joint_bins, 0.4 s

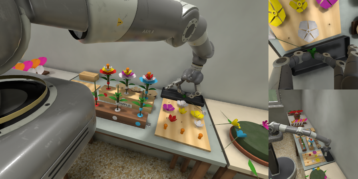R joints 33 85 15 29 -34 80 -117, 734 -357 54, 3 7 -100, 39 92 8, 7, tips 0 -18 158, 30 115 165, 0 12 160, -30 113 166. Torso joints 841. Base. Camera -23 -204 451, 85 20 -49, 27 -96 8

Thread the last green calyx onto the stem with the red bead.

125 130 128 124 127 131 128 0 128 128 128 128 128 128 128 128 128 128 128 128 128 128 128 128
